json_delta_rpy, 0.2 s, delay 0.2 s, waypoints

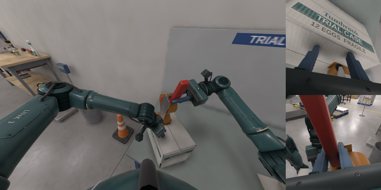R 440 -116 391, -22 95 -24, 92 28 28, 22. L 400 -66 203, 24 -33 -91, 81 58 0, 60. Base. Camera 114 4 662, 79 3 -62, 4 -100 0

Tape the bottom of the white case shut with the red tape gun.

{"right": {"position": {"x": -8.1, "y": -3.6, "z": -3.0}, "rotation": {"roll": -0.3, "pitch": 0.2, "yaw": 0.0}, "grip": 0.00}, "left": {"position": {"x": 0.0, "y": 1.9, "z": -9.1}, "rotation": {"roll": 0.6, "pitch": 0.4, "yaw": 0.4}}, "base": {"forward": 0.1, "left": 0.1, "turn_left": -0.1}}
